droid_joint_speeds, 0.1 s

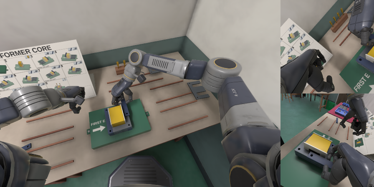R joints 5 80 -94 63 123 -74 -54, 398 83 72, -29 -13 -95, -35 94 -2, 9, tips 18 30 108, 18 61 108, 7 45 62, -10 43 56, -22 42 51. L joints 87 95 -105 133 51 -53 60, 381 271 113, 0 -1 -100, -100 1 0, 27, tips 16 -18 107, 16 -77 108, 6 -44 74, -10 -40 66, -21 -39 60. Torso joints 521. Base. Head 0 55. Camera 106 2 591, 57 0 -82, 0 -100 0

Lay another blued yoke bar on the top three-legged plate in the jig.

[-0.03, -0.02, -0.01, -0.04, -0.01, 0.00, 0.00, 1.00, 0.000, 0.000, 0.000, 0.000, 0.000, 0.000, 0.000, 0.000, 0.000, 0.000, 0.000, 0.000, 0.000, 0.000, 0.000, 0.00, 0.00, 0.00, -0.01, 0.00, 0.01, -0.01, 0.71, 0.000, 0.000, 0.000, 0.000, 0.000, 0.000, 0.000, 0.000, 0.000, 0.000, 0.000, 0.000, 0.000, 0.000, 0.000, 0.000, 0.000, 0.000, 0.00, 0.00, 0.00]
